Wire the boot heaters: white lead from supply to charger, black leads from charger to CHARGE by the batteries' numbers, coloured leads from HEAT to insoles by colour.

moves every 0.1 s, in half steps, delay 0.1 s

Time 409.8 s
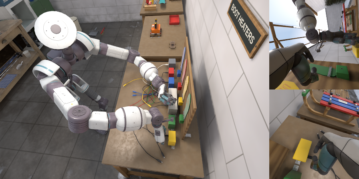C551 R526766351533588533477542412005t523539633i527575635m509555583e408672340 L545720389573506432553557563011t524464633i526420636m509446593e469737542

R451438507t500498500m500500507 L434496510
R449450510t500501500m500499506 L439498508
R463468510 L458498505
R477482507 L474502504
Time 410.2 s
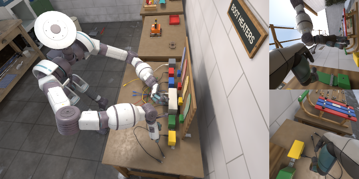C551 R516754352533588533477542412011t524536633i526580635m509555592e399663334 L532720391573506432553557563011t524464633i526420636m509446593e463744547

R491496505 L490502502
hold
R500500500
hold
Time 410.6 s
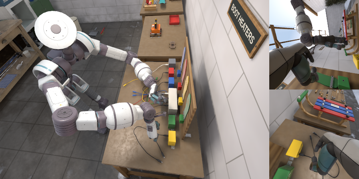C551 R515753353533588533477542412010t524537633i526580635m509554593e397661332 L530720391573506432553557563011t524464633i526420636m509446593e461746548

hold
hold
B500500505
B501500518
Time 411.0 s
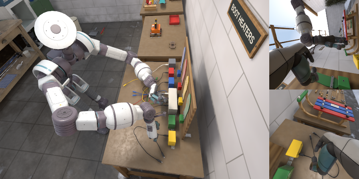C551 R514753353533588534477542412010t524537633i526580635m509554593e397661332 L530720391573506432553557563011t524464633i526420636m509446593e462746548

B501500537
B501500553
B501500562
B502500563
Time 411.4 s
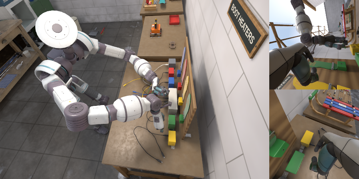C551 R528753374529588537487542410010t524537633i526580635m509554593e410661339 L539720414580506441546557568011t524464633i526420636m509446593e455746560

B502500556
B501500541
L498500495500498500500 B500500522
hold
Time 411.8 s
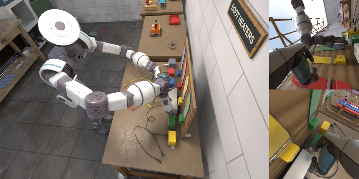C551 R543753404523589540500541409010t524537633i526580635m509554593e433661354 L548720445588506453536557574011t524464633i526420636m509446593e442746579

hold
hold
hold
hold
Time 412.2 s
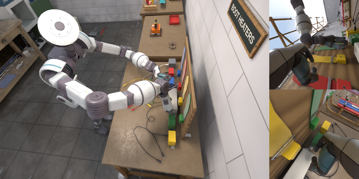C551 R542753404523588541501542409010t524537633i526580635m509554593e434661354 L547720445588506454535557575011t524464633i526420636m509446593e441747579

hold
hold
hold
R492500479500502500500
